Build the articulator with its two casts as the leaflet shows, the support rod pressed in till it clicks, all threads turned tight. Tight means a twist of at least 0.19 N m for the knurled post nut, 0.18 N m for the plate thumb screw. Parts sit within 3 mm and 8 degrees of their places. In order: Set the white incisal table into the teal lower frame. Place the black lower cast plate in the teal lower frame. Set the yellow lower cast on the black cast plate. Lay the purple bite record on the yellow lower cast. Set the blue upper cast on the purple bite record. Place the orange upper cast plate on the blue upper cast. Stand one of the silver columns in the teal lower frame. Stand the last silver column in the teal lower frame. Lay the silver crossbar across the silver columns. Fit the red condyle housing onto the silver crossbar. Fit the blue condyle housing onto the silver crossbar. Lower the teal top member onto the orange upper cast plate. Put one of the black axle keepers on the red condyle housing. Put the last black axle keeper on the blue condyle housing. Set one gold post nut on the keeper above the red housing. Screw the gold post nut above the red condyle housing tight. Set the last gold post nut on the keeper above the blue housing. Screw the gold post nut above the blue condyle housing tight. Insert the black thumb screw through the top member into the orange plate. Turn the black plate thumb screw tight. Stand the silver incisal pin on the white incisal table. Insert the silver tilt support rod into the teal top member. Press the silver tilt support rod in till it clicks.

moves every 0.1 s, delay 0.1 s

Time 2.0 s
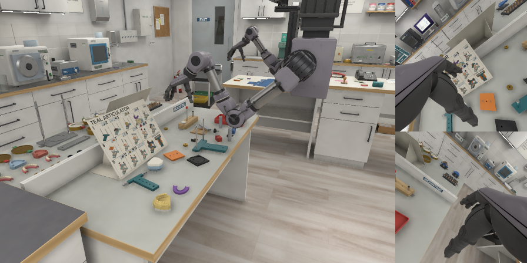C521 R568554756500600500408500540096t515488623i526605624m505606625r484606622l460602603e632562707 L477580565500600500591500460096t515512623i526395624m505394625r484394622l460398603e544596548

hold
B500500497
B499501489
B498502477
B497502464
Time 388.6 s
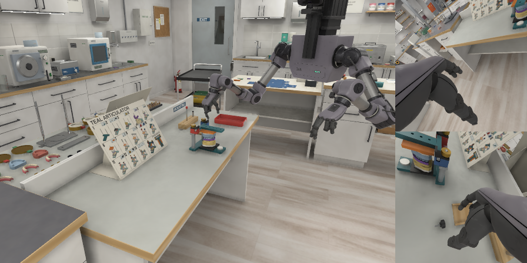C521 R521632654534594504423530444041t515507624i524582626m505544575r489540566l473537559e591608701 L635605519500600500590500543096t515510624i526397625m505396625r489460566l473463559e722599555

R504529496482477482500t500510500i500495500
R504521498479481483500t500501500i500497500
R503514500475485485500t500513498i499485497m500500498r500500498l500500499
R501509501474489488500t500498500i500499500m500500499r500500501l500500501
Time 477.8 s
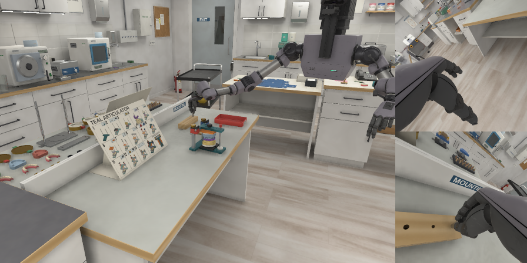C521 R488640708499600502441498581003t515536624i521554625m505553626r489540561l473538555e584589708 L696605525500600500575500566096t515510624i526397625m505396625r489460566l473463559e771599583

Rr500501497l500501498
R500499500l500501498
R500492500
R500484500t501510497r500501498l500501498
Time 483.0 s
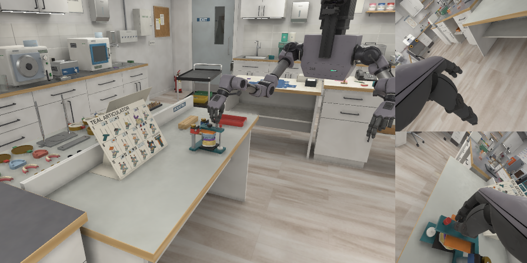C521 R524614584497600501437499422003t515536624i521554625m505553626r488543555l472540551e600586651 L696605525500600500575500566096t515510624i526397625m505396625r489460566l473463559e771599583

Rt500507498i500497499m500496498
Rt500502499i500499499m500499499
Rt500499500i500500499m500500499
Ri500501500m500501500
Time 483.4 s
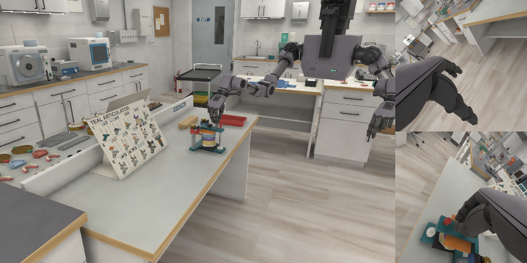C521 R524614584497600501437499422005t515535624i521555625m505554626r488543555l472540551e600586651 L696605525500600500575500566096t515510624i526397625m505396625r489460566l473463559e771599583

Rt500499500i500501500
Ri500501500m500501500
Rt500497500i500504500m500503500
Rt500493499i501509500m500510499r500499503l500499503
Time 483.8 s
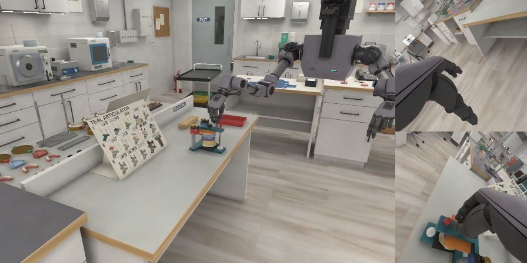C521 R524614584497600501437499422008t515533624i521556625m505556626r488543555l472540551e600586651 L696605525500600500575500566096t515510624i526397625m505396625r489460566l473463559e771599583

Rt500491500i501511500m500513499r500497506l501498505
Rt500494500m500510500r500498508l501498506
Rt500498500m500504500r500498506l500499505
Rr500500505l500499504
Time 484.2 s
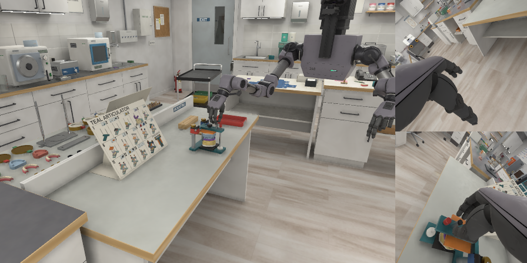C521 R524614584497600501437499422027t515526624i522567625m505568625r489540563l473538557e600586651 L696605525500600500575500566096t515510624i526397625m505396625r489460566l473463559e771599583

R500498501t500501500
R501489503499500499500
R501483506496500499500
R502489513492500498500
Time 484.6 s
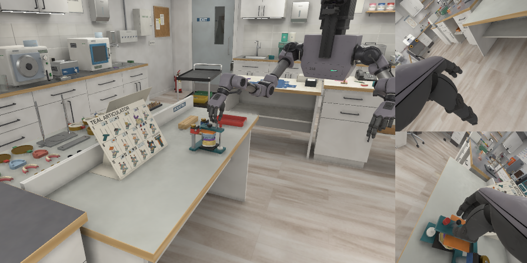C521 R524609585498600497437496422026t515526624i522567625m505567625r489540566l473537559e600586652 L696605525500600500576500566096t515510624i526397625m505396625r489460566l473463559e771599583

R504499519490500498500
R504503514493500498500
hold
hold
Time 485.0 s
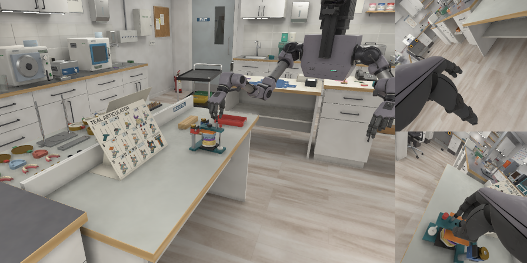C521 R525610589500599489437491423026t515526624i522567625m505567625r489540566l473537559e599592660 L696605525500600500575500566096t515510624i526397625m505396625r489460566l473463559e771599583

hold
R499501501
R499503500
R500505500
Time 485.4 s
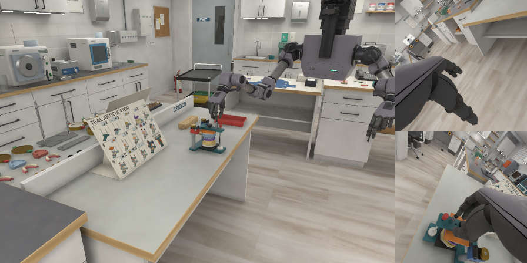C521 R525610589500599489437492423026t515526624i522567625m505567625r489540566l473537559e599592660 L696605525500600500575500566096t515510624i526397625m505396625r489460566l473463559e771599583

R501507501501500500500
R502507501502500499500
R503510502i500500501
R503512502502500498500
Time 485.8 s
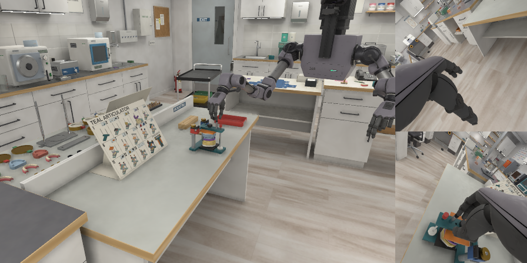C521 R525611589500599490437492423026t515526624i522567624m505567625r489540566l473537559e600592660 L696605525500600500575501566096t515510624i526397625m505396625r489460566l473463559e771599583

R504514503
R504517503503499498500i500501501
R505519504504499498500
R505521505504500497500i500502501
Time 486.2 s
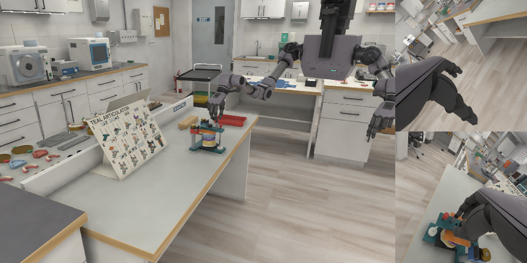C521 R525611589500599489438492422025t515526624i522566625m505567625r489540566l473537559e600593660 L696605524499600500575501566096t515510624i526397625m505396625r489460566l473463559e771599583

R506523506
R506523506504500496500i500503502
Ri500503502
R506523506505500497500i500504502
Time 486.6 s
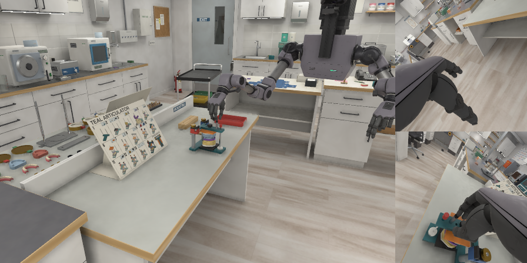C521 R525612589500599489437492422025t515526624i522566624m505567625r489540566l473537559e600593661 L696605524499600500575501566096t515510624i526397625m505396625r489460566l473463559e771599583

hold
hold
R505520505504500497500i500504502
R504516504503500497500i500504503
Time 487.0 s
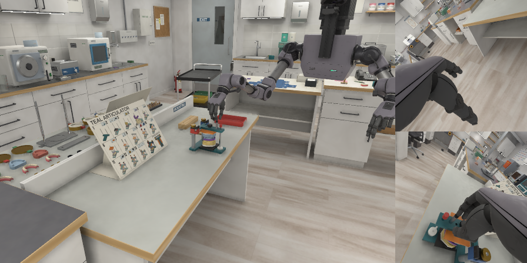C521 R525612589500599489437491422025t515526624i522567625m505567625r489540566l473537559e600593661 L696605524499600500575501566096t515510624i526397625m505396625r489460566l473463559e771599583

R503512503503500498500
R502508503502500498500i500505502
R501504502501500499500
R500500500
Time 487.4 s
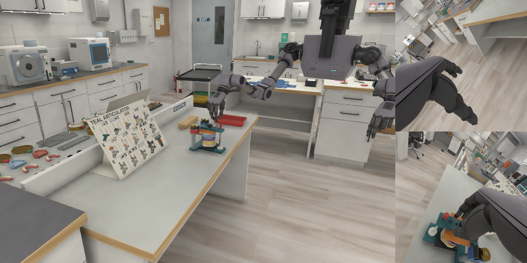C521 R525611590500599488438491422026t515526624i522568626m505567625r489540566l473537559e600593661 L696605525500600500576500566096t515510624i526397625m505396625r489460566l473463559e771599583

R498497494503500500500
R497495489506500500500
R497499486507500501500i500499499
R497506486507500501500i500497498
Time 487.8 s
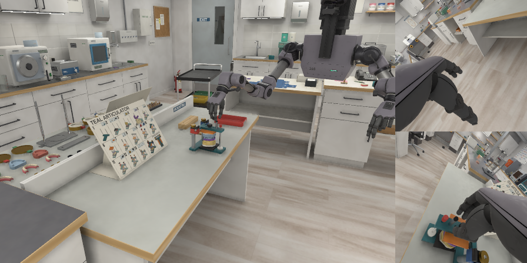C521 R524610586500600495438496422028t515526624i523571627m505567625r489540566l473537559e599588655 L696605525500600500575501566096t515510624i526397625m505396625r489460566l473463559e771599583

R498512492
R499513497i500498499
R500511500i500499500
hold
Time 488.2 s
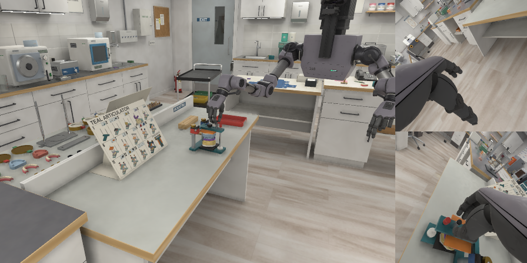C521 R524615584499600499438498422026t515526624i522568625m505567625r489540566l473537559e600586652 L696605525500600500575500566096t515510624i526397625m505396625r489460566l473463559e771599583

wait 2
Rt500501500i500499500m500499500
Rt500504500i500496500m500496500
hold
Rt500504500i500496500m500496500
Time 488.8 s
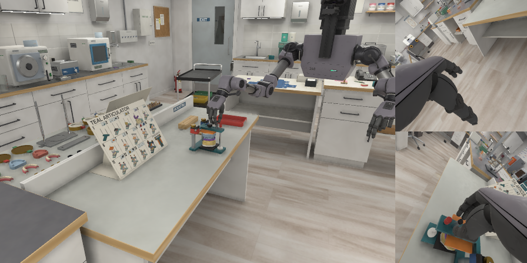C521 R523615584499600498438498422019t515530624i522564625m505564625r489540566l473537559e600586652 L696605525500600500575500566096t515510624i526397625m505396625r489460566l473463559e771599583

Rt500504500i500496500m500496500
Ri500496500m500496500
Rt500503500i500495500m500496500
Rt500504500i500495500m500496500
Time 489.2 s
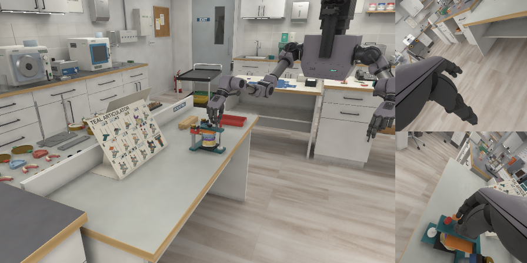C521 R523615584499600498438498422011t515533624i522559625m505559625r489540566l473537559e600586652 L696605525500600500575500566096t515510624i526397625m505396625r489460566l473463559e771599583

Ri500495500m500496500
Rt500502500i500495500m500495500
Rt500499500i500495500m500495500
Ri500499500m500495500
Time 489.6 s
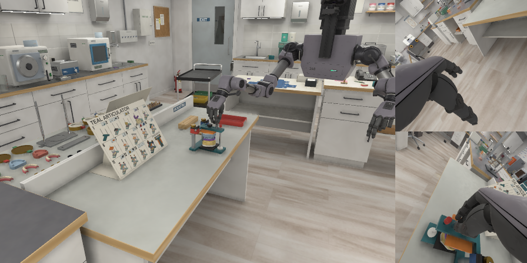C521 R523615584499600498438498422006t515534625i521555626m505554625r489540566l473537559e600586652 L696605525500600500575500566096t515510624i526397625m505396625r489460566l473463559e771599583

Rt500503499i500498499m500500499
Rt501510497i500496498m500499498r500500499l500500499
Rt501515496i499494498m500497498r500500497l500500497
Rt501511497
Rr500500497
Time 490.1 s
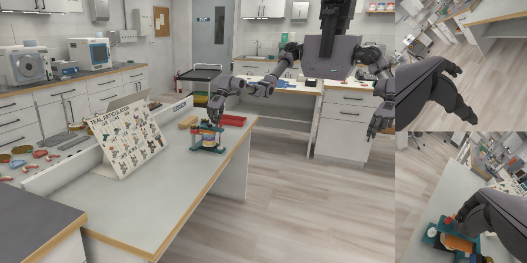C521 R524615584499600498438498422003t515536624i521555626m505554625r489540563l473537556e600586652 L696605525500600500575500566096t515510624i526397625m505396625r489460566l473463559e771599583

R500499500m500496498r500500497l500500498
R500498500t501510497l500500498
R500497500r500500497l500500498
R500496500r500501497l500501498
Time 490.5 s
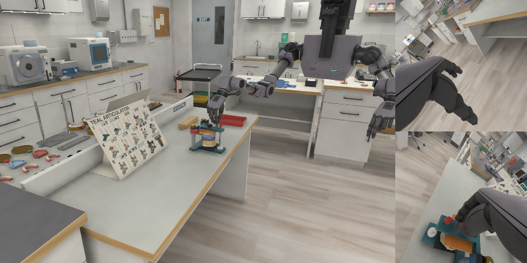C521 R524614584499600499438498422003t515536624i521554626m505554625r489540560l473537554e600586652 L696605525500600500575500566096t515510624i526397625m505396625r489460566l473463559e771599583

Rl500501498
Rt502512496i499493497m500495497r500501498l500501498
Rt502513496i499492497m500494497r500501498
Rl500501499
Rr500501499l500501499
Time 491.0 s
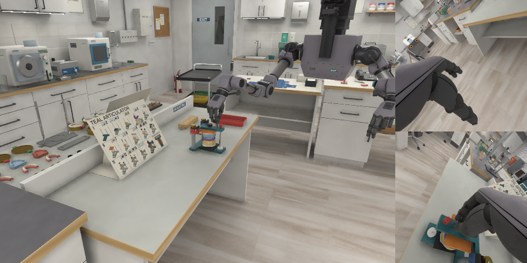C521 R524614584499600498438498422003t515536624i521554625m505554625r488542556l472539552e600586652 L696605525500600500576500566096t515510624i526397625m505396625r489460566l473463559e771599583

R500500499r500501499
R500501499
R500502499
R500502500
R500502500
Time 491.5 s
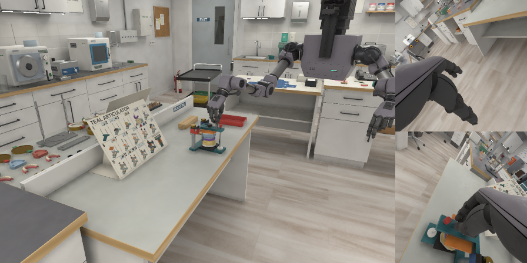C521 R524615584499600498438498422003t515536624i521554625m505554625r488543556l472539551e600586652 L696605525500600500575500566096t515510624i526397625m505396625r489460566l473463559e771599583

hold
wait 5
R500501501500501500500t501507498i500496499m500497499
Rt499500500i500499500m500499500
Rt500499500i500501500m500501500
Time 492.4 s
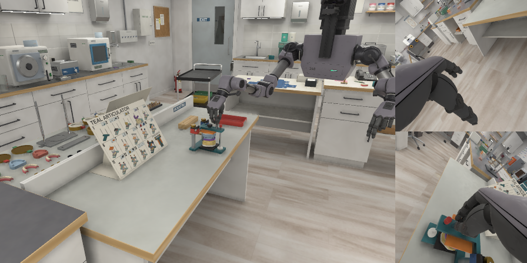C521 R524615584499600498437498422004t515535624i521555626m505554625r488543556l472539551e600587653 L696605525500600500575500566096t515510624i526397625m505396625r489460566l473463559e771599583

Rt500499500
R500501500500499500500t500499500i500501500m500501500
R500499500i500501500m500502500
R500487500t500495500i501505500m500506500r500500501
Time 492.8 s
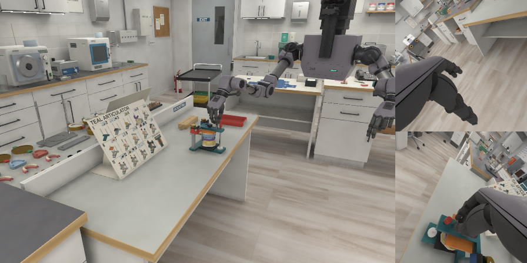C521 R524615584499600498438498422007t515534624i521556626m505556625r488543556l472539551e600587653 L696605525500600500576500566096t515510624i526397625m505396625r489460566l473463559e771599583

R501473501t500492500i501512499m500512500r500498505l500499504
R505464509t500492500i501513499r500497506
R512466521501499500500t500496500i501508500r500497507l500499505
R525480540501496499500i500502500r500499505l500499505
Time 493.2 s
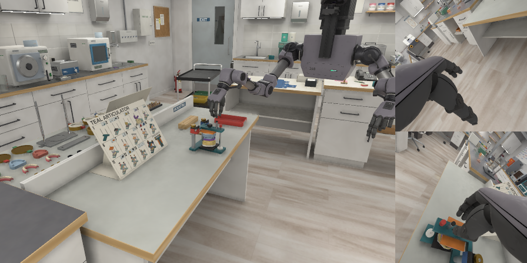C521 R526602588498600498438498422026t514526624i522569625m505567625r489540562l473538555e599587654 L696605525500600500576500566096t515510624i526397625m505396625r489460566l473463559e771599583

R535493557501494499500r500500504
R545501574501493499500
R549501581501493499500l500500501
R548501577501493498500r500500501
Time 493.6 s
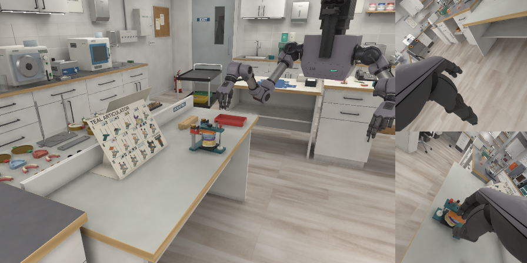C521 R545600620498600499446498416026t515526624i522568625m505568625r489540565l473538559e601603681 L696605525500600500576500566096t515510624i526397625m505396625r489460566l473463559e771599583

R543501568501493498500
R530507546501494498500
R519516527
R510517512
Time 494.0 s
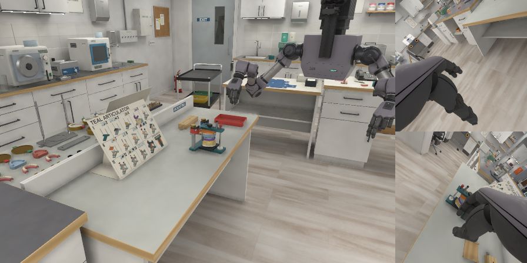C521 R556605638499600500451499413026t514526624i522568625m505568625r489540566l473538559e597600719 L696605525500600500575500566096t515510624i526397625m505396625r489460566l473463559e771599583

R504509504500499498500
hold
hold
hold
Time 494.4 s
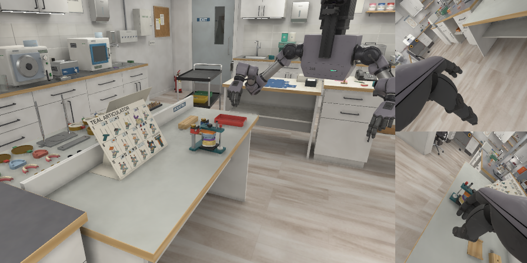C521 R556606638500600500452500412026t514526624i522568625m505568625r489540566l473538559e597599723 L696605525500600500575500566096t515510624i526397625m505396625r489460566l473463559e771599583

hold
hold
hold
hold
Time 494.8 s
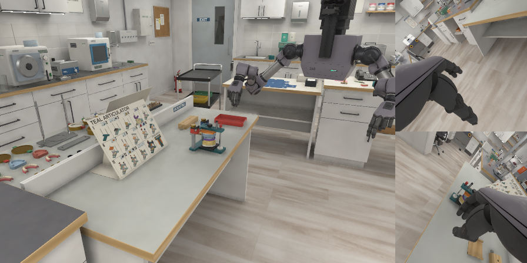C521 R556606638500600500452500412026t514526624i522568625m505568625r489540566l473538559e597599723 L696605525500600500575500566096t515510624i526397625m505396625r489460566l473463559e771599583

hold
hold
hold
hold
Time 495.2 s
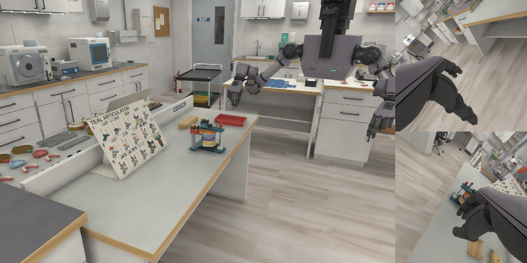C521 R556606638500600500452500412026t514526624i522568625m505568625r489540566l473538559e597599723 L696605525500600500575500566096t515510624i526397625m505396625r489460566l473463559e771599583

done
